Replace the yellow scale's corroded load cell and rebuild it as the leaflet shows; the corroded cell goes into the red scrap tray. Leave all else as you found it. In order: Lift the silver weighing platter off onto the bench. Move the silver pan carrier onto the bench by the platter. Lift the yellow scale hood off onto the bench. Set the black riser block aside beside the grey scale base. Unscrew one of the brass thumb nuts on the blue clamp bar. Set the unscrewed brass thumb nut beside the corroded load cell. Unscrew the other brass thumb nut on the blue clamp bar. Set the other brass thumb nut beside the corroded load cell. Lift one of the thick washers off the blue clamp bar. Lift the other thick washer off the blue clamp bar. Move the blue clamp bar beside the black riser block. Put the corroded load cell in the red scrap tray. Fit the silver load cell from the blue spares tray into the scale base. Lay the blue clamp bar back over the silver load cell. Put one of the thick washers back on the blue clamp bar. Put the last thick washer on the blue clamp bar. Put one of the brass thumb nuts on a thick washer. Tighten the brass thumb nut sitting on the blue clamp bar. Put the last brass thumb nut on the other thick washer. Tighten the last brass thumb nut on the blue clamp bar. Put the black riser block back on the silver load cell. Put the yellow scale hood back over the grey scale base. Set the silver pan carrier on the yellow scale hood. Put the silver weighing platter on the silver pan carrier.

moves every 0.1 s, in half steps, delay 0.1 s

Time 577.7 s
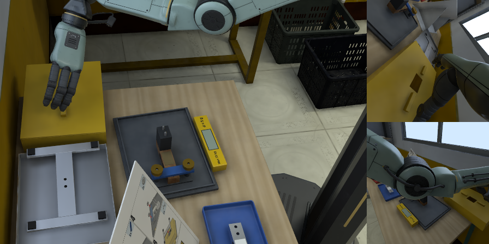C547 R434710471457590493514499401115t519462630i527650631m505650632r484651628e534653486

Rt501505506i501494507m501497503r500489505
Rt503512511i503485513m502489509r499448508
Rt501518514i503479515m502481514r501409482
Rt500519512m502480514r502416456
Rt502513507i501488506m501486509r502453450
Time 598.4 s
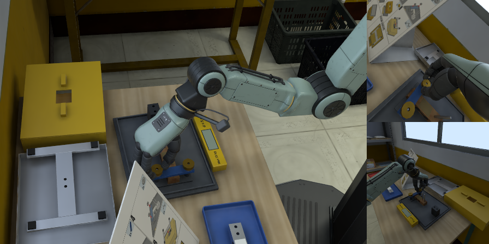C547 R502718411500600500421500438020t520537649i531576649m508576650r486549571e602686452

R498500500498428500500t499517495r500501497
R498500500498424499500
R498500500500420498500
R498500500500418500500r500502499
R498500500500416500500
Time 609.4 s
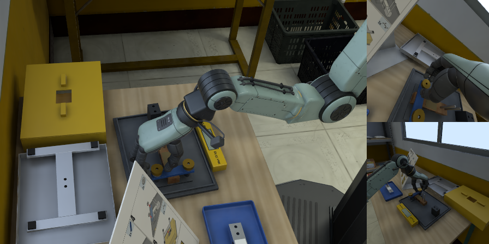C547 R502717411500600499400500498031t520531648i531582650m508581650r487549580e608687447

R500500498502562500500t500504500i500495500m500495500
R500500498502542500500t499505500i500493500m500496500
R500500498502520500500t500504499i500497499m500498499
R500500500502508500500t501510498i499496499m500496498r500500497
Rt502517495i499494497m500493496r500500496
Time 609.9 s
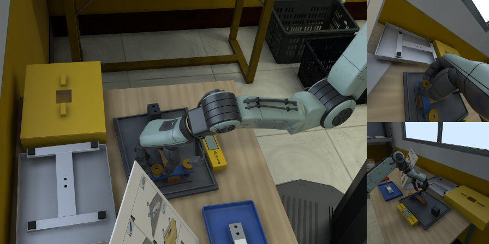C547 R502717411500600499407500538022t519534649i531576650m508575650r487548580e605686442

R500500500t502518495i499492498m500493497
Rt502518495i499491498m500492498r500500496
R500500500500494500500m500492498
R500500500500468498500r500500497
R500500500500442498500r500501497
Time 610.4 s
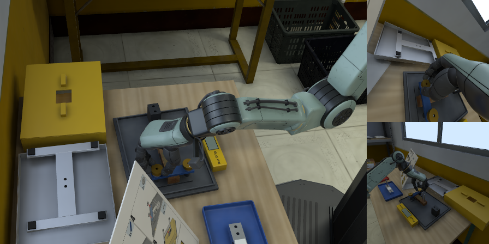C547 R502717411500600500406500533019t519536649i531575650m508574650r487549574e606686444

R500500500500434500500
R500500500498434500500r500501497
R500500500498434500500
R500502500498434500500t502517495r500501497
R500502500498434500500
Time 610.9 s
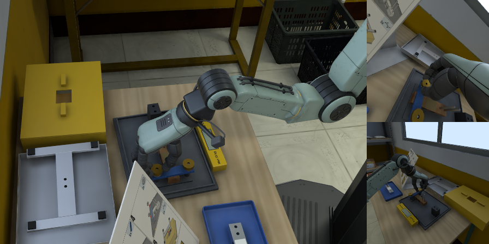C547 R502717411501600500404500471019t520536649i531575650m508574650r486550570e606687450

R500500500500434500500
R500502500500434500500i498491497r500501499
R498502500500432500500
R500500500500428500500
R500502500500424498500
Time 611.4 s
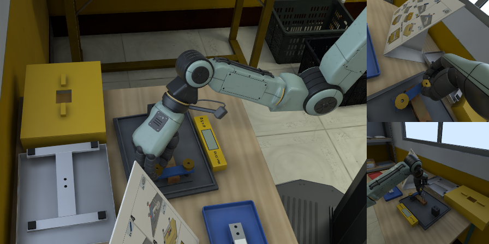C547 R502717411500600500442500418019t520536649i531576650m508574650r486551567e595683453

R498502500500422498500
R498500500500418498500
R498500500500416500500
R498502500500418500500
R500502500500418500500
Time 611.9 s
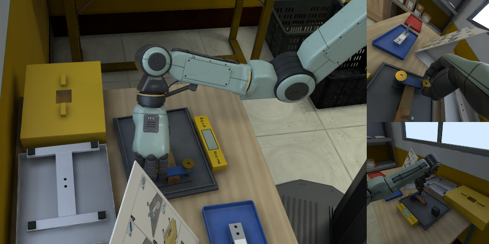C547 R502717411500600499517499401019t521536649i531576650m508574650r486551567e574671451

R500500500500432500500t500509498i499495499m500497499
R500500500501462498500t500499500i500499500m500499500
R500500502502504500500i500501500m500501500
R500500502502546500500
R500500502500574500500t500499500i500501500m500501500
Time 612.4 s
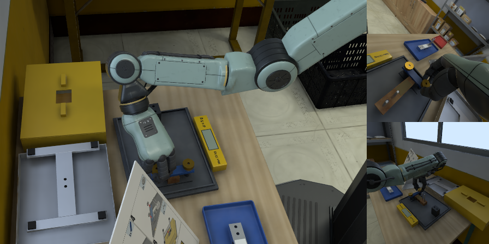C547 R502717411500600500546499411023t521534649i531577650m508575650r486551567e569667449

R500500502500584500500i500501500m500501500
R500502502500584500500t500495500i500505500m500505500r500500501
R500502500500584500500m500506499r500498506
R500500500500582502500t499498500i500503500m500506499r500499506
R502498500500578502500m500502500r500499506
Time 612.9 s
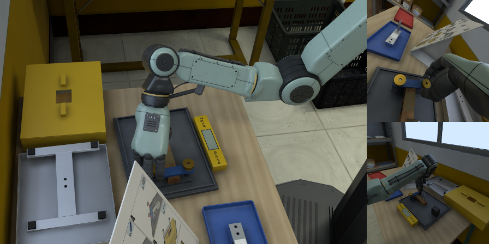C547 R502718411501600500470500404033t520530649i531582650m508581650r487550571e590681453

R502498500500576502500i500499500r500499506
R500498500500572502500r500499505
R500498500500570502500m500499500r500499504
R500500498500568502500
R501498498500566502500
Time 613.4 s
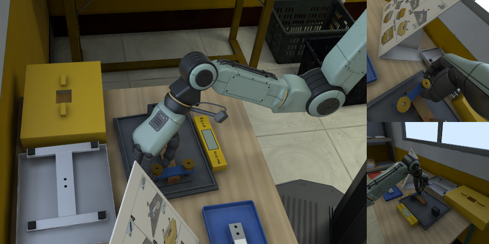C547 R502717411501600500416501446032t520531649i531582650m508582650r487549579e605687451

R501498498500566502500
R500498498500566502500
R500498498500568502500t500504500i500495500m500497500
R500498498500568502500t500505500i500493500m500495500
R500498498502566500500t500505500i500493500m500495500
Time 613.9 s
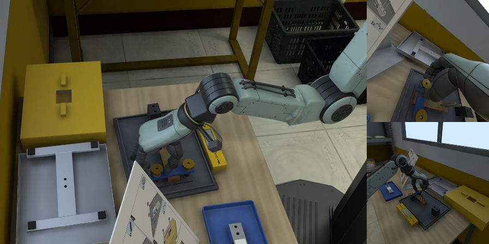C547 R502718411501600499400501507028t520532649i531579650m508580650r487548579e607687446

R500498500502550500500t500505500m500495500
R500498500502526501500t500504499i499496499m500499499
R500498500500488500500t501510497i498494498m500496498r500500497
R500498502500452500500t501512496i498493497
R499498502500436500500t501513496i499491497m500494498r500500496
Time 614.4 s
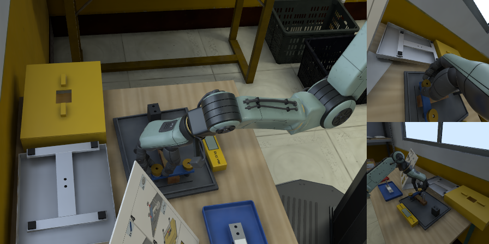C547 R502717411501600499403501526021t520536649i531575650m508577649r487549578e606687445

R499498502500432502500t501514496i499490497m500494498r500500497
R499498502499432502500t501516496i499489497m500493498r500500497
R499498502498434500500t501518495i498489497r500500497
R499498502498434500500m500493497r500501497
R498498500498434500500r500501497
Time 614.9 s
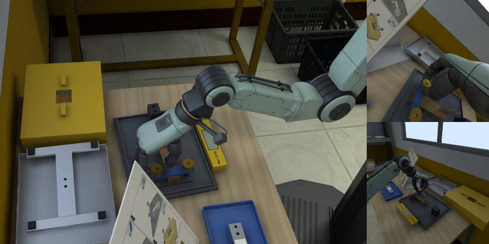C547 R502718411501600500407501463019t520537648i532575650m508576649r487549573e606687450

R498498500498432500500r500501497
R498498500498430500500
R498498500498428500500r500501498
R498498500500426500500
R498498500500422500500
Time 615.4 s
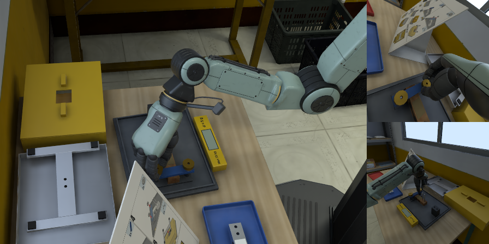C547 R502718411500600500451500413019t520537648i532575650m508576649r487550569e593682453

R498498500498418499500r500501499
R496498501498416499500
R496498501500416500500
R498498500500416500500
R498498499500424498500t500511497i498493498m500495498
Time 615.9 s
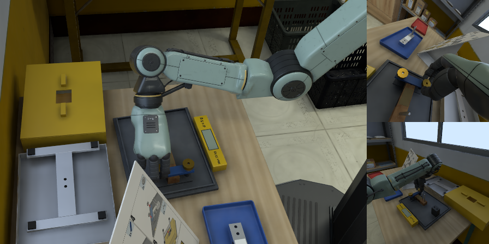C547 R502718411500600500527500404019t520537648i532575650m508576649r486551568e571668450

R498498499500452498500t500503500i500498500m500499500
R498498500500488500500t500499500i500501500m500501500
R500498500500534500500
R500498500502568500500t500499499i500500499m500501499
R500500502500580500500t500499500i500501500m500501500
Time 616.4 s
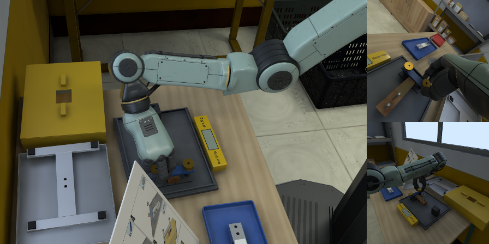C547 R502717411501600500537499407023t520535649i532577651m508577650r486551568e572669450

R500500502500582500500t500497500i499503500m500504500
R502500500500582500500t500495500i499506499r500498504
R502500500500582502500i499505499r500497507
R502502500500578502500t499498500i499502499r500497508
R502502500500574500500r500499507
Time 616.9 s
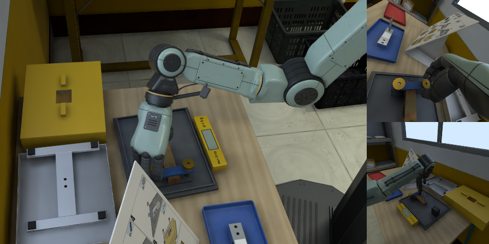C547 R502717411501600500460500409033t520530648i531583650m508581649r487549573e593683453

R502500500500572500500i500499500r500500505
R502500500500568502500
R501502498500566502500
R500502498502566501500r500500501
R500500500502566500500
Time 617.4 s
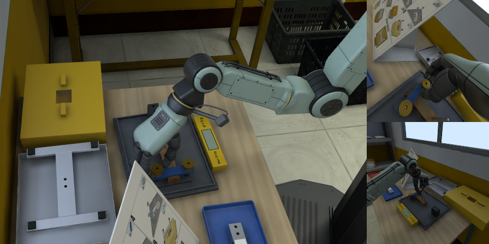C547 R502717411501600499411500454032t519530649i531582650m508581649r487548579e606687450

R502502500502566500500
R501502498502564500500t500502500i500499500m500498500
R501500498502566500500t500505500i500496500m500496500
R500500498502568500500
R500502498504556499500t500504500i500496500m500496500
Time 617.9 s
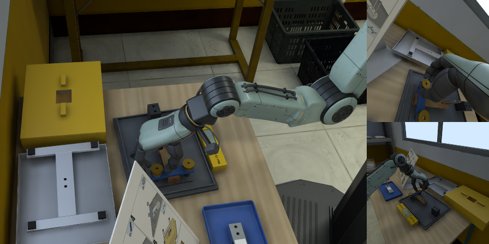C547 R502717411500600498401501517027t519533649i531580650m508579649r487548580e606687445

R500502498504532499500t500499500i500496500m500496500
R500500500502514500500i500496500
Rt501503499i499500500m500499500
Rt501509498i499499499m500498499r500500498
Rt501513497i499496498m499496498r500500496
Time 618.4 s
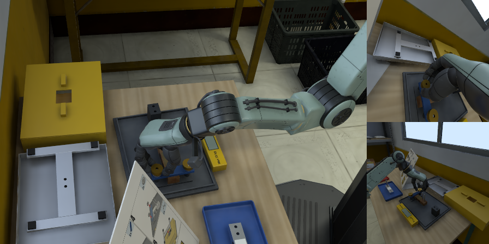C547 R502717411500600499408500538023t520534648i530577650m508576650r487548579e605686442

Rt501513497i499494498
R500500500500484500500t501511498m500495498r500500496
R500500500500456500500r500500497
R499500502500438500500r500500497
R499500502500434500500t501512497i499494499m500495498r500501497
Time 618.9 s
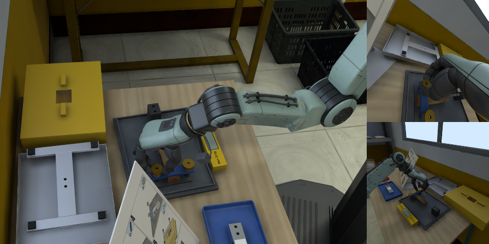C547 R502717411501600500401501510020t520536649i530576649m508575649r487548573e607687446

R500500500498434500500t500514496i499493498m500494498r500501497
R500500500498434500500t500516495i499492498r500501497
R498500500498434500500m499493497r500501497
R498500500498434500500
R498500500498434500500r500501498
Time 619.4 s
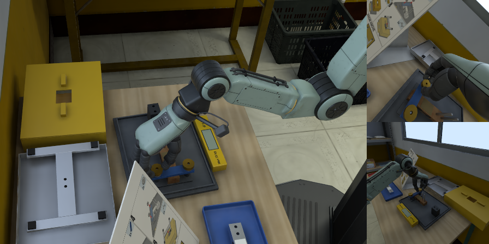C547 R502717411500600500414500449019t520537648i531576649m507575649r487550569e605687451

R498500500500432500500
R498500500500430500500
R498500500498426499500
R498500500500422498500
R498500500500420500500
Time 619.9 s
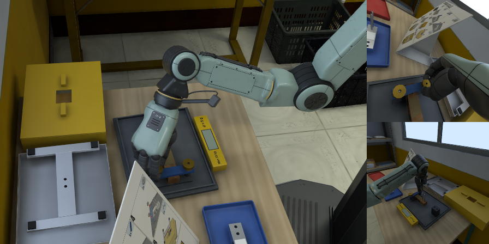C547 R502717411500600500468500405019t520537648i531576650m507575649r486551568e590681453

R498500500500418498500
R498500500500416498500
R498500500500416498500
R498500499501420498500t499512497i499493498m500495498r500501500
R500500498502444500500t500504499i500497499m500498499
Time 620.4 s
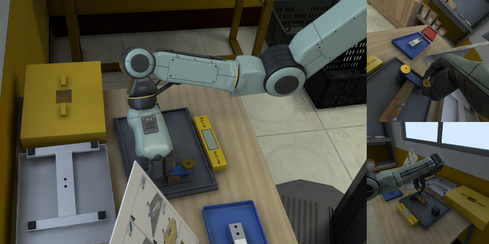C547 R502717411500600499545499411019t520537648i531576650m507575649r486551567e568666449

R500500500502476500500t500499500i499500500m500501500r500499500
R500500500502520500500i500501500r500499500
R500500502501560498500t500499500m500501500
R500500502500578498500i500501500m500501500
R502500501500584500500t500497500i499502500m500503500
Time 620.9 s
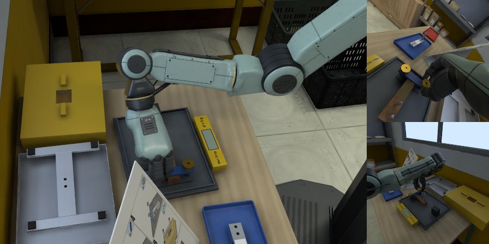C547 R501717411501600499519499402024t520535648i531579650m507576649r487550568e575671451

R502502501500584500500t500497500i499503500
R504502499500582500500i500502500
R502502500500580500500m500502500r500499504
R502500500500576500500t500499500r500499506
R502500500502574500500m501502501r500498508
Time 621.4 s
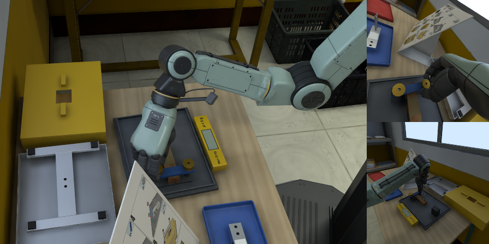C547 R502717411501600499445500416030t520532648i531581650m507580649r487549571e595684453

R502502500502572500500r500499507
R502502500500568502500r500499506
R502502500502566501500
R502502500502566500500r500500502
R500500498502566500500
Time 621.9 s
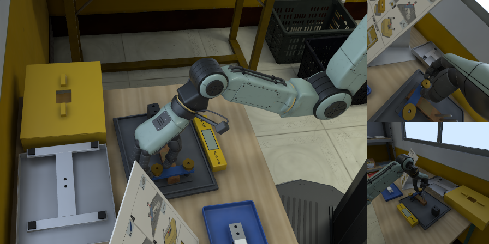C547 R502717411501600499405500467031t520531648i531581650m508581650r487548579e607687450

R502500500502566500500i500499500m500498500
R502500500502568501500t500504500i500495500m500495500
R500502498502570501500m500495500
R500500498502562500500i500495500m500495500
R500500498502540500500t500499500i500499500m500499500
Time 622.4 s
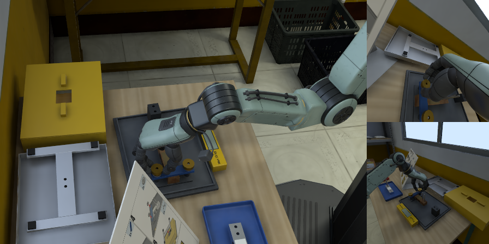C547 R502717411500600499404501530023t519534648i531577650m508577650r487548580e606686444

R500500500502512500500t501506499i499497499m500497498r500500499
R500500502502472500500t501513497i499494498m500494497r500500496
R500500502500442500500t501512497i499495498m500495498
R500500502500434500500r500500496
R500500502500432500500t500512497i499494498m499495498r500500497
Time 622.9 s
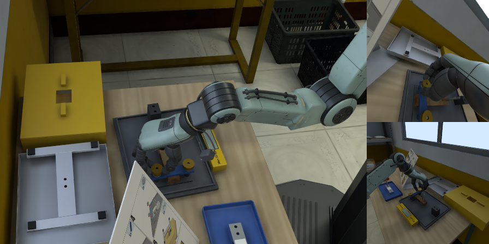C547 R502717411501600500400501502020t521536648i531576649m508575649r487548576e607687447

R500500502498432500500t500514496i499492498m499493497r500500497
R499498502498434500500r500501497
R499498502498434500500t499515496i499491498m500492498r500501497
R498500500498434500500r500501497
R498500500498432500500
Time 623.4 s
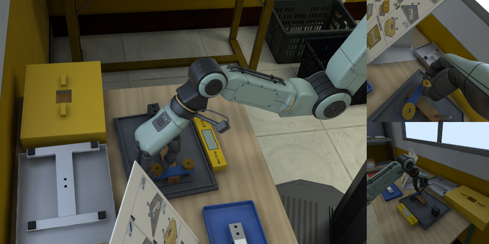C547 R502717411500600500419500442019t521536648i531575650m508574650r487549571e603686451

R499500502500428500500m500493497r500501497
R499500502500426500500
R498500500500424500500
R498500500498420499500r500502499
R498500500500418498500
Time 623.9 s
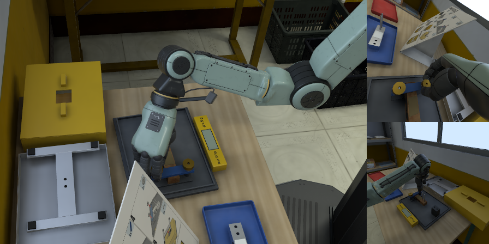C547 R502717411500600500478500403019t520536648i531575650m508574650r487551568e587679453

R496500501500416500500
R496500501500414500500
R498500500500416498500
R498500500500434498500t499507498i499496499m500497499
R498498500500464498500t500499500i500501500m500499500
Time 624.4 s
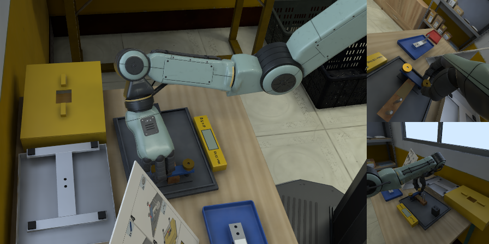C547 R502717411500600499550499413019t520536648i531575650m508575650r487552567e567664449

R498498500500506500500m500501500
R498500500502550500500t500499500
R500500502502574500500t500499500i500500499m500501500
R500500502500582500500t500498500i500501500m500501500
R500500500500584500500t500496500i499503500m500504500
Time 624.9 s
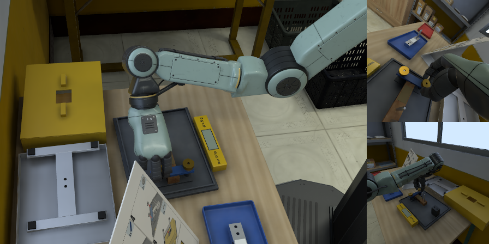C547 R502717411501600500507500400024t521534648i532578650m508577650r487552567e578674452

R502502500500582500500i499503500
R502502500500580502500t500499500i500503500r500499501
R502500500500576502500t499500500i500502500m500502500r500498506
R502500500500572500500t499500500r500497508
R502502500500570500500t499499500r500497508
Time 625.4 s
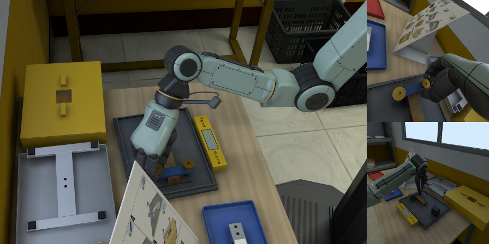C547 R502717411501600499437500423031t520531648i531582650m508581650r487550572e597684452

R502502500500568502500r500499506
R502502500502566501500r500500504
R501502498502564500500r500500503
R501500498502564500500
R501500498502566501500t500499500
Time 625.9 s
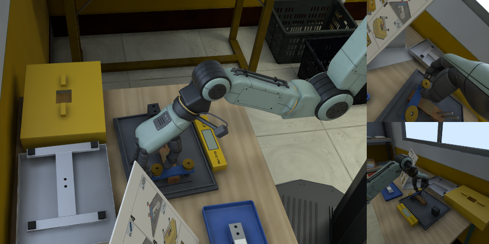C547 R502717411501600499403501476032t520531648i531582650m508582650r487548579e607688449

R500502498502566501500t500503500i500496500m500496500
R500502498502568500500t500504500i500495500m500495500
R501502498502566500500i500495500m500495500
R501500498502546500500t500499500i500495500m500495500
R500500500504524499500t500502499i499499499m500499499
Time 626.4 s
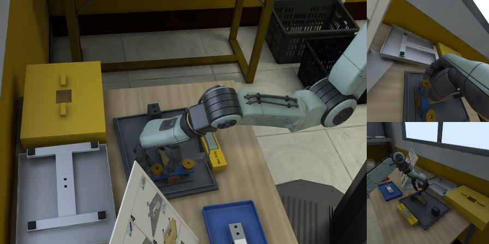C547 R502717411499600498406500534024t520533648i531576650m508577650r487548580e605686443

Rt501509498i499497499m500496498r500500497
R502500500501502498500t501512497i499497498m500496497r500500496
Ri499495499m500496498
Ri499494498m500495498r500500496
R498500500500496500500i499494499
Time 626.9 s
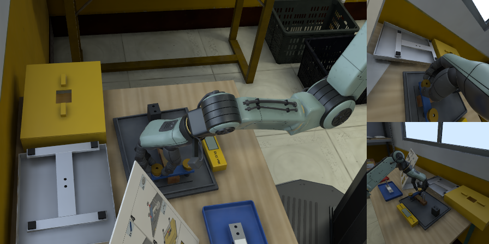C547 R502717411500600500408501538021t520536648i530576649m508576649r487548575e604686442

R500500500500474500500r500500497
R500500500500446500500t500509498m500496499r500501497
R500500502498434500500t500510498r500501497
R500500502498432500500t500512497i499494498m500495498r500501497
R500500502498434500500t501514497i499493498m500494498r500501497
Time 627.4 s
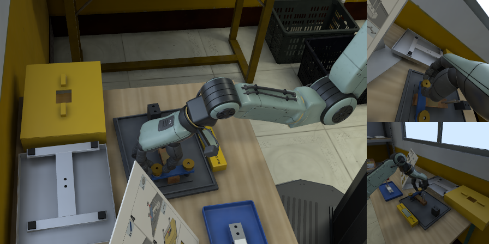C547 R502717411501600500400501492020t520536648i530576650m508575649r487549570e608687448

R500500502498434500500t501514496i499492497m500493497
R498500500500434500500r500501498
R498500500500434500500r500502499
R499500502498434500500m500494498
R499500502498432500500
